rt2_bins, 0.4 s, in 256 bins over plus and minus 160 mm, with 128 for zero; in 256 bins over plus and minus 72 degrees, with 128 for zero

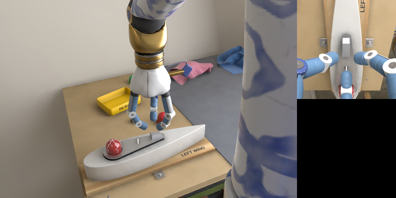R 393 0 960, 0 0 -100, -87 50 0, 26, tips 0 -21 147, 18 10 147, -18 10 147. Base. Camera -39 167 1306, 80 -30 -52, -38 -92 -5

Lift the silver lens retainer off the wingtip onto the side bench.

0 128 127 108 128 128 128 222 128 131 128 125 126 128 131 126 128 128 128 128
